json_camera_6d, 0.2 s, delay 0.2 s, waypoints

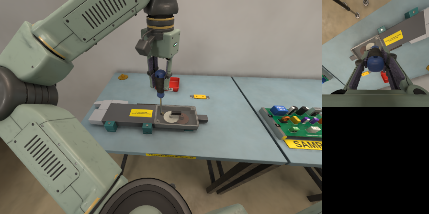R -1 -82 385, 0 71 71, -85 -37 37, 31. Base. Head -17 45. Camera 458, 0 -71 -71
{"arm": {"position": [-0.001, -0.082, 0.385], "rotation": [-0.521, 0.605, -0.602, -0.853, -0.368, 0.370], "gripper": 0.031}, "base": [0.000, 0.000, 0.000], "head": [-0.296, 0.786]}

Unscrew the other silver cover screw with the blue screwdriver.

{"arm": {"position": [0.000, -0.082, 0.386], "rotation": [-0.521, 0.604, -0.603, -0.853, -0.369, 0.369], "gripper": 0.000}, "base": [-0.001, 0.016, 0.000], "head": [-0.289, 0.776]}
